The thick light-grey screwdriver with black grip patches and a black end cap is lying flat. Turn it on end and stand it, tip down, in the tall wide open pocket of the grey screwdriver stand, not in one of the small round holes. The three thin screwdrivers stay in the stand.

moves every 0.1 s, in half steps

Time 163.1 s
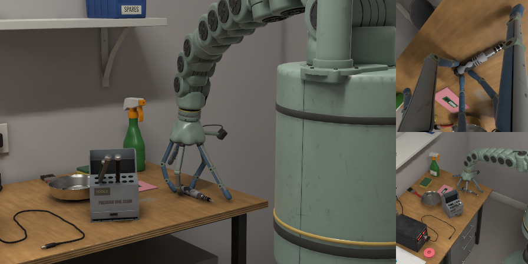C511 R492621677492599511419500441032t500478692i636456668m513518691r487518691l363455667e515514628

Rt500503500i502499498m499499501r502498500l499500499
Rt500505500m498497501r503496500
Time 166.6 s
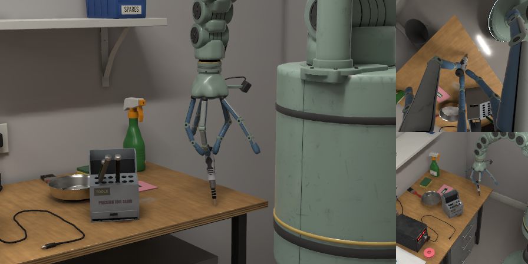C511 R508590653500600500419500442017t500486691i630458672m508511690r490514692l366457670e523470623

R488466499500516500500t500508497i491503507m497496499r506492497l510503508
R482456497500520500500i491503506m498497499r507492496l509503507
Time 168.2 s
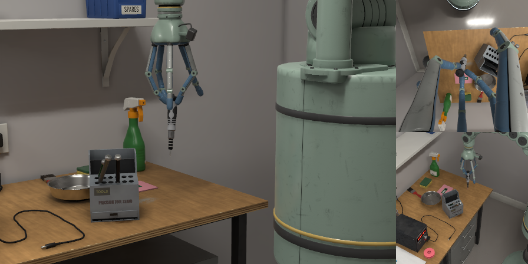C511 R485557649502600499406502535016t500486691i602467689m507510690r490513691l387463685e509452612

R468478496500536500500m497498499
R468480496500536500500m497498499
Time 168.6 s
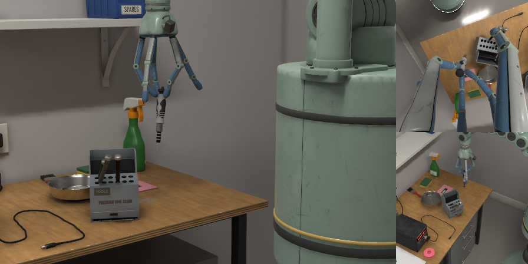C511 R478552648502600499419502558016t500486691i602467689m507510690r490513691l387463685e505451611

R470482493498538500500m496499499
R470486493498538500500m496499499e475514489
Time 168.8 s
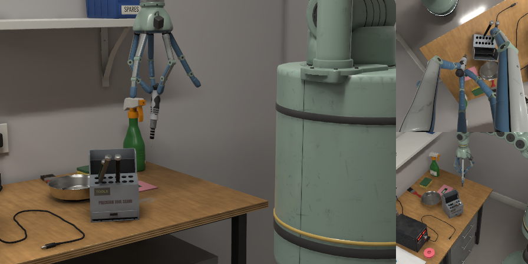C511 R475550647502600498428503569016t500486691i602467689m507510690r490513691l387463685e503452610

R468488496500536500500m496499499e475514487
R470488493500536500500m496499499
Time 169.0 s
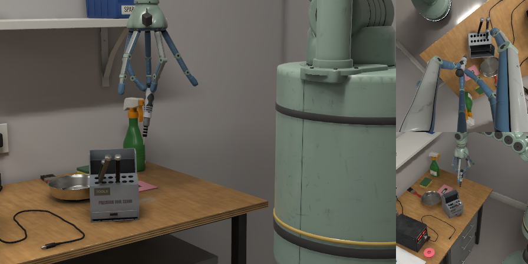C511 R471549646501600498438503578016t500486691i602467689m507510690r490513691l387463685e500454609

R470488497502536500500m496499499
R468492494500536500500m496499499
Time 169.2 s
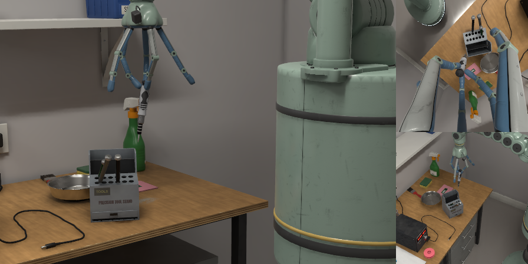C511 R469548646501600498446502584016t500486691i602467689m507510690r490513691l387463685e498455608

R468496492500536500500m496499498
R468496498500536500500m496499498
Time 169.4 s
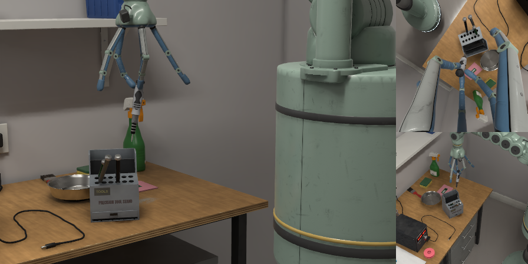C511 R464547645501600498461502592016t500486691i602467689m507510690r490513691l387463685e495457608

R474500495500532500500m496499499
R476502495500528500500m496499499
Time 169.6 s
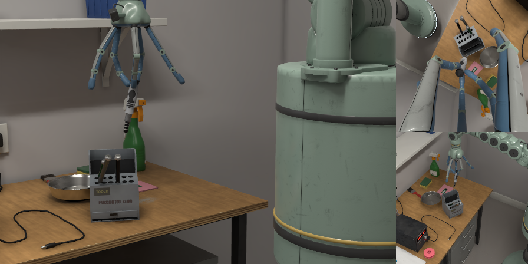C511 R461547645501600497473503596016t500486691i602467689m507510689r490513691l387463685e492460607

R484502497500520500500m496499499
R488500497500512500500m496499499
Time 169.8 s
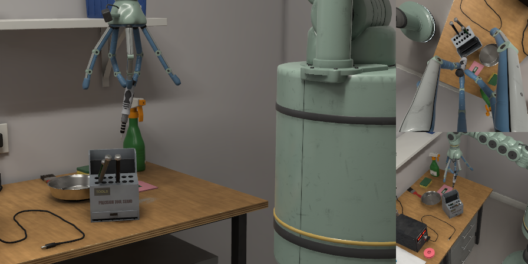C511 R459547645500600497481503598016t500486691i602467689m507510690r490513691l387463685e491462607

R496504498500506500500m496499499r507491496
R498502500m496499499
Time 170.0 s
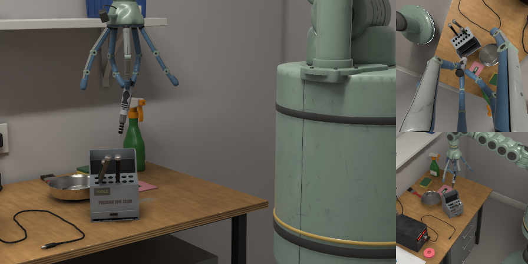C511 R459547644501600497484503599016t500486691i602467689m507510690r490513691l387463685e490463607

Rt500507498m496499499
Rm496499499
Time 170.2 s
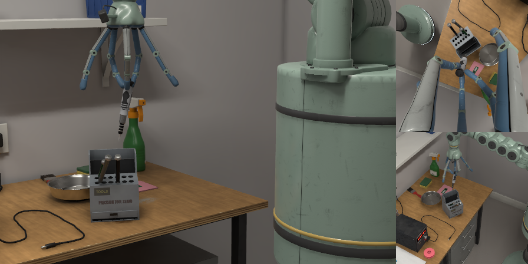C511 R458547644500600497484503599016t500486691i602467689m507510690r491513691l387463685e490463607

Rm496499499
Rm496499499
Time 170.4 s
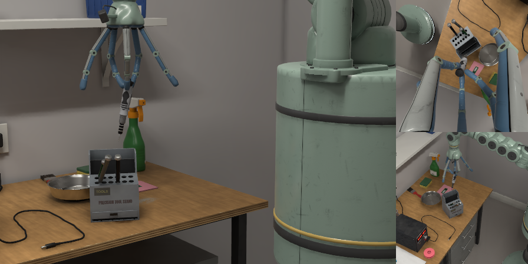C511 R458547644500600497484503599016t500486692i602467689m507510690r491513691l387463685e490463607

R500502500m496499499
R500518502500500498500m496499499
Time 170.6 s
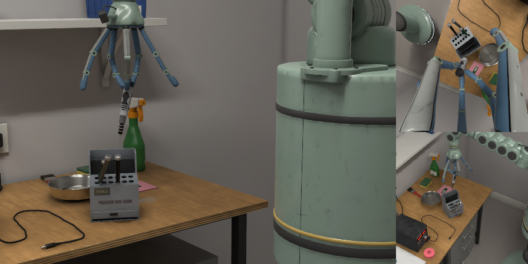C511 R458548644500600497484503599016t500486692i602467689m507510690r491513691l387463685e490463607

R500540502502500494500m496499499
R498562500m496499499
